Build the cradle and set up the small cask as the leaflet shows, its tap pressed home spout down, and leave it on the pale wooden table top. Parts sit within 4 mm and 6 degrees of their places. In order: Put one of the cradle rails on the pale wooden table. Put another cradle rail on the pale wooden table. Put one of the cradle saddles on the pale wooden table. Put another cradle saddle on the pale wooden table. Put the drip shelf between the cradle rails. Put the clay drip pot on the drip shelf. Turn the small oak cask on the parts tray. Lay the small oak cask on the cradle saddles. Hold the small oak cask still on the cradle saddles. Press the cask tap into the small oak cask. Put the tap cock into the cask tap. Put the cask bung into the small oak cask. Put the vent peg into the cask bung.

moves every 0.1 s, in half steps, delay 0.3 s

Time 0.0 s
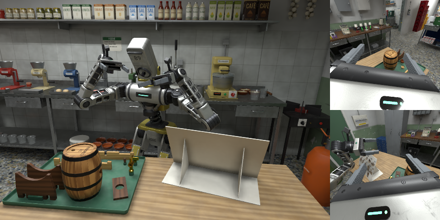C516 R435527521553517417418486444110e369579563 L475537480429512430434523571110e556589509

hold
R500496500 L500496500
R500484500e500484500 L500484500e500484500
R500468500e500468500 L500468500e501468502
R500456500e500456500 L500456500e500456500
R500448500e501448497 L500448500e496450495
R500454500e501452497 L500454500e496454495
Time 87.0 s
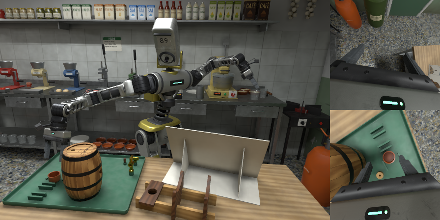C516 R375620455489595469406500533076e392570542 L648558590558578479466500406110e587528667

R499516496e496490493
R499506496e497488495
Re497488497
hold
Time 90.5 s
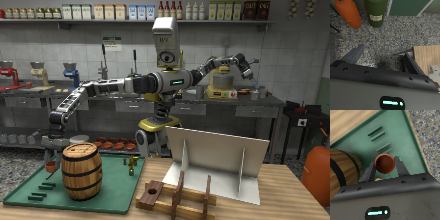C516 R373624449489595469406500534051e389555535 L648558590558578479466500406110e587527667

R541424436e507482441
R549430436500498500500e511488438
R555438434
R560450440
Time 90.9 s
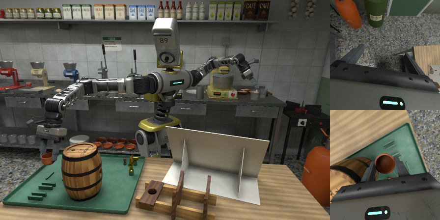C516 R380606435490595469405501532051e389549524 L648558590558578479466500406110e587528667

R564464447500498502500
R560480458
R559492469498498500500
R572508472e517506466
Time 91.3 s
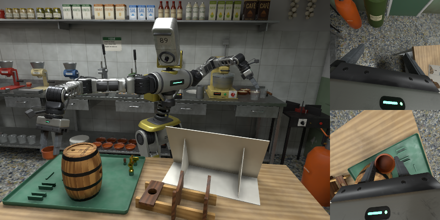C516 R392592421491595469405501531051e392546510 L648558590558578479466500406110e587528667

R588520470e521510458
R594530473500498500500
R596538479500496500500
R597542485
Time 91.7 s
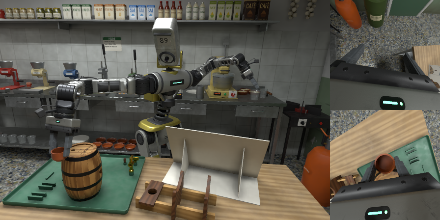C516 R404590414490595469405500530051e397546500 L648558590558578479466500406110e587528667

R597542487500498498500
R596540491
R589538497500496500500
R573530506
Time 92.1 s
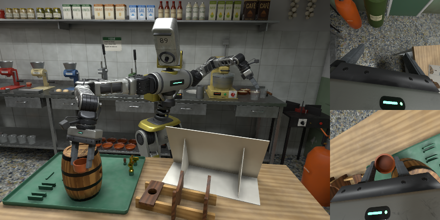C516 R428598408490594469404500528051e403547490 L648558590558578479466500406110e587528667

R563524515
R565524526500498500500
R576528538
R586532544500498500500
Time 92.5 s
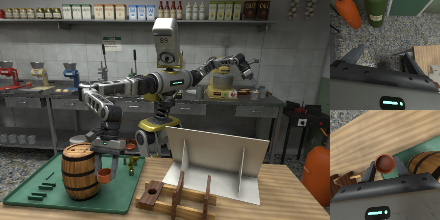C516 R447607407491595469404500527051e410548482 L648558590558578479466500406110e587528667

R588534548500496500500
R587532550
R583532549502498498500
R570532540
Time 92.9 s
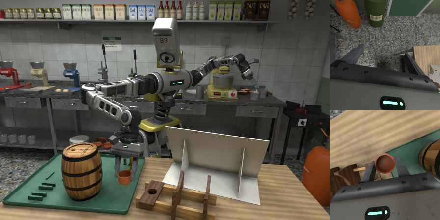C516 R464613414491594468403500525051e414550478 L648558590558578479466500406110e587528667

R551534528500498500500e534508478
R528536514
R509534504
R498528502
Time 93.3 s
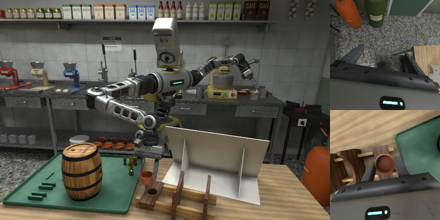C516 R482620424493595468403500524051e422553472 L648558590558578479466500406110e587528667

R498514500
R500506500
hold
hold
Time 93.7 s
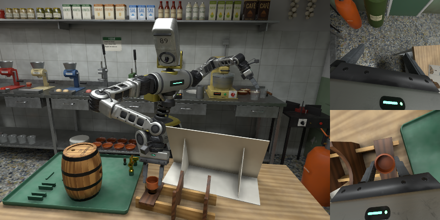C516 R485628426493595468403500523051e426554470 L648558590558578479466500406110e587528667

hold
hold
R500508500
R500516500498500502500
R500516500
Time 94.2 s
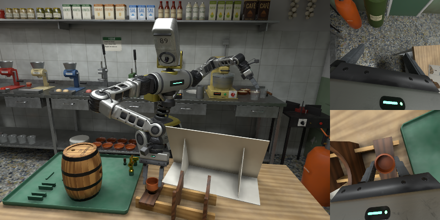C516 R485628426493595468403500523051e426555470 L648558590558578479466500406110e587528667

R500512500
R500512500
R500512500
R500510500
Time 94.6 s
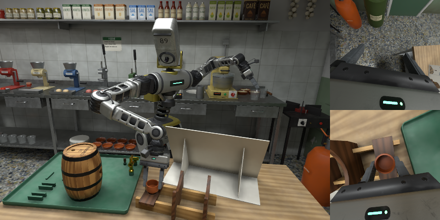C516 R485631426492594468403499523051e427556469 L648558590558578479466500406110e587528667

R500508500
hold
R500504500
hold
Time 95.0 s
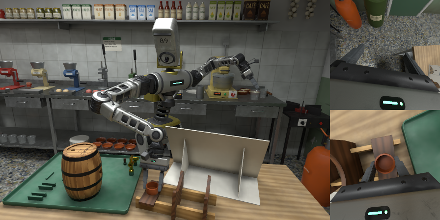C516 R485634426492594468403499523051e427556469 L648558590558578479466500406110e587528667

hold
hold
R500504500500500500516
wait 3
R500490502
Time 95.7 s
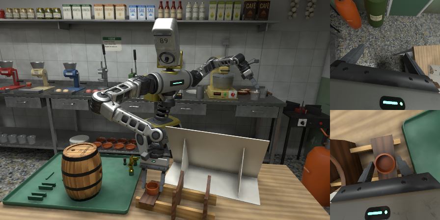C516 R485634426492594468403499523067e427556469 L648558590558578479466500406110e587528667

R501472506
R500452508
R498442509
R480440511504502499500
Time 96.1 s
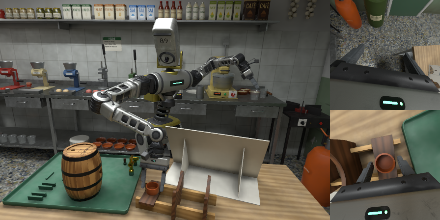C516 R485633426492594468403499523067e427556469 L648558590558578479466500406110e587528667

R452438513508506498500
R427440514510508498500
R417440514510508498500
R421444513510508498500
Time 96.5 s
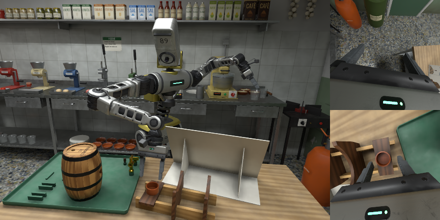C516 R482620429492595469403500524067e423553472 L648558590558579479466500406110e587528667

R431452511510508498500
R439458510510506498500
R440460507508506498500
R432458507508508498500
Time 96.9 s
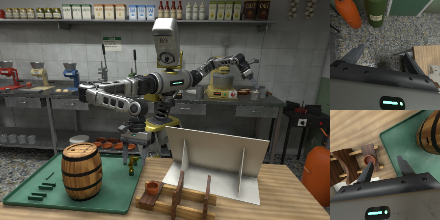C516 R465607432492597477405500530067e410548482 L648558590558578479466500406110e587528667

R418456508511510495500
R408456508513510495500e467502546
R405458507511510495500e476506540
R403460505511510495500
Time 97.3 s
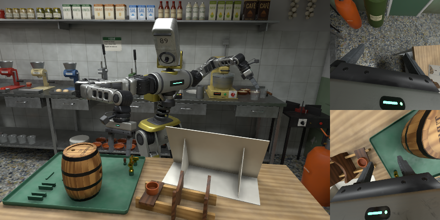C516 R450597434494598484406500535067e402547491 L648558590558578479466500406110e587528667

R401462506512510497500
R409468506512510497500
R424474507509508496500
R446492506507506496500
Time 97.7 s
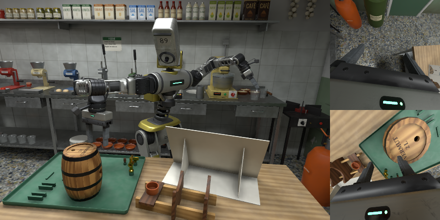C516 R429588436497600493409500542067e396547501 L648558590558578479466500406110e587528667

R468516503504504499500e495488513
R484526500
R494520499
R500512500
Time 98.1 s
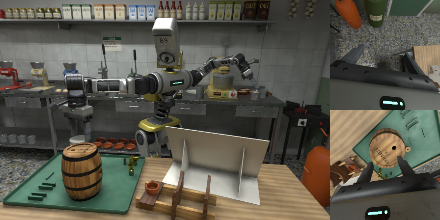C516 R414584437500600499412501547067e394546505 L648558590558578479466500406110e587528667

R502506500
hold
hold
hold
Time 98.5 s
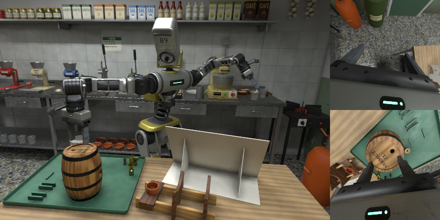C516 R413588437500600500412500548067e394545506 L648558590558578479466500406110e587528667

hold
R500514500502502500500
R500528500
R500534500
R500532502
R500524502
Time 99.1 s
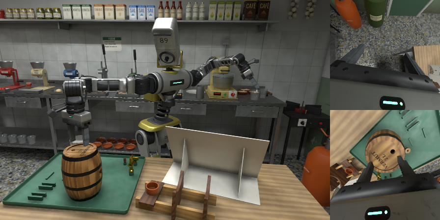C516 R413591437500600500413500548067e394545506 L648558590558578479466500406110e587528667

R498516500
R498512498
R500510500
R500506500
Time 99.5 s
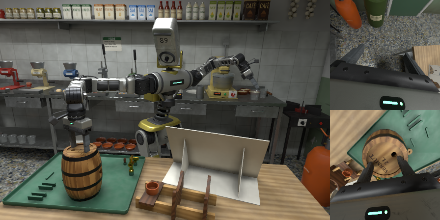C516 R413597437500600501413500548067e394545507 L648558590558578479466500406110e587528667

R500506500500500500519
hold
R500506500
hold
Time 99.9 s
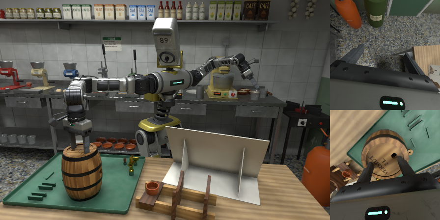C516 R413598437500600500413500548067e394545507 L648558590558578479466500406110e587528667

hold
hold
hold
hold
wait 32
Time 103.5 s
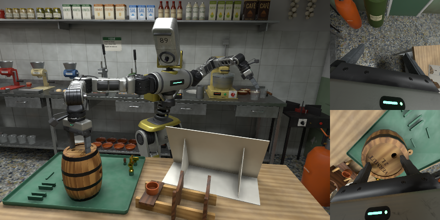C516 R413598437500600500412500548080e394545507 L648558590558578479466500406110e587528667

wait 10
R500506500500498500500
R500506500500490500500
R500506500500478500500
R500506498500464500500
R500506498500458500500e500504500
R498506500500460500500
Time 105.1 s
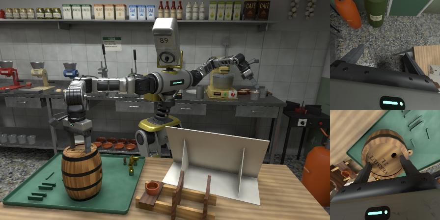C516 R413598437500600500411500546080e394544507 L648558590558578479466500406110e587528667

R498506500500462500500
R498506500500462500500
R500506498500462500500
R500506498500460500500e501506496
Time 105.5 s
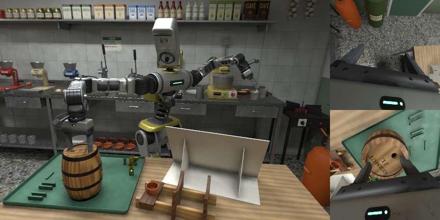C516 R413598437500600500402500520080e394545507 L648558590558578479466500406110e587528667

R500506500500460500500
R500506500500462500500
R498506500500464500500
R500506498500460500500
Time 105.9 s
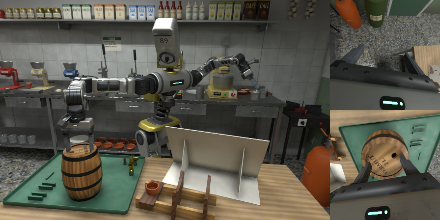C516 R413598437500600500400500490080e394545507 L648558590558578479466500406110e587528667

R500506498500458500500
R500506498500466500500
R498506500500476500492
hold
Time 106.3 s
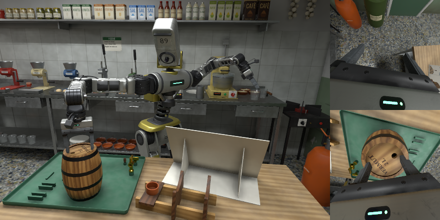C516 R413598437500600500407500462080e394545507 L648558590558578479466500406110e587528667

hold
hold
R500504500
R500496500
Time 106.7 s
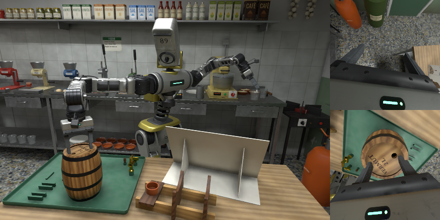C516 R413598437500600500416500446072e394545507 L648558590558578479466500406110e587528667

R500488500e500508498
R500482500500498500503
R500484498
R500492500
hold
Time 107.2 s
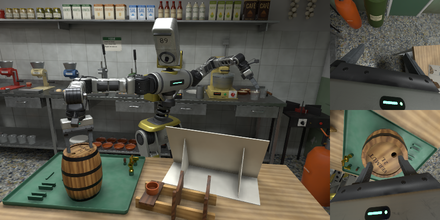C516 R413596437500600500416500446072e394545507 L648558590558578479466500406110e587528667

hold
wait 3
R500480498
R505460495
R529460481498498502500
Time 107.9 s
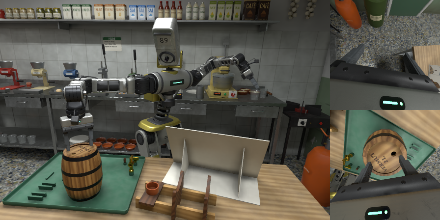C516 R413595437500600500416500445075e394545507 L648558590558578479466500406110e587528667

R552470466499496504500
R571484451497494507500
R584496443497492507500
R589500441497492505500
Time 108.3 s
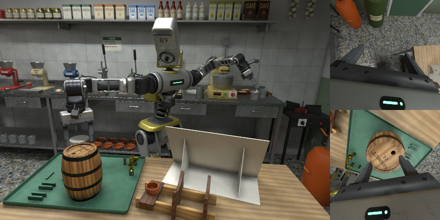C516 R415588435499600500417499445075e395545504 L648558590558578479466500406110e587527667

R592502443495494503500
R592500445493494504500
R595498448492496502500
R599496456491500498500
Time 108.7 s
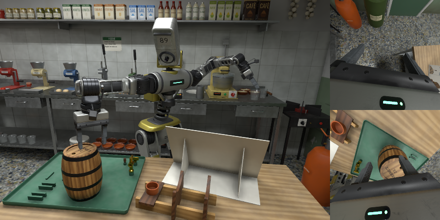C516 R433586423495600498420495440075e404545488 L648558590558578479466500406110e587528667

R599496468487504495500
R590492500480516484500
R575488535474528475500
R551484552472532475500
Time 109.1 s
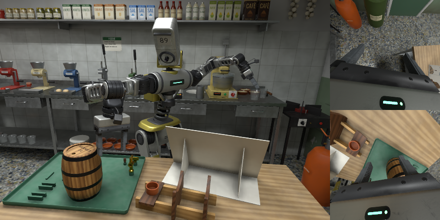C516 R454586412494600493421491439075e418548474 L648558590558578479466500406110e587528667

R531484559475528479500
R511484561478526482500
R495484561478524484500e444490553
R488486550482518485500e455496547
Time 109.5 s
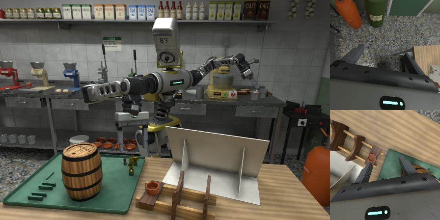C516 R470584415504597477412492452075e416548477 L648558590558578479466500406110e587528667

R491488535489514488500
R496494519494508493500
hold
hold
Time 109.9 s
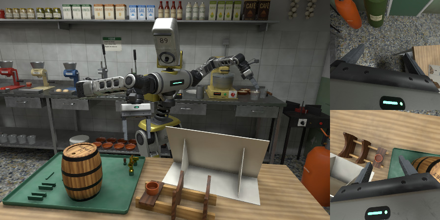C516 R471580429510590457404498472075e405546487 L648558590558578479466500406110e587528667

hold
R500500500500500500500 B498500497
B492500487
B484500472
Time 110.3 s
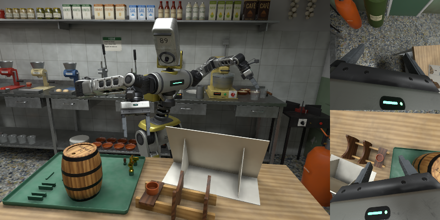C516 R471579431511588454403500476075e403546490 L648558590558578479466500406110e587528667

R495498503 L498498500 B475501457
R494498502 L498498499 B468502446
B464502438
B461502432
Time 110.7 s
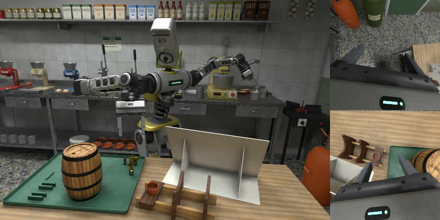C516 R463579435509588454402500480075e397546496 L646558586557579476462500408110e589528666

R498500501 L499500498 B459503429
B460503430
B462502434
B467502442
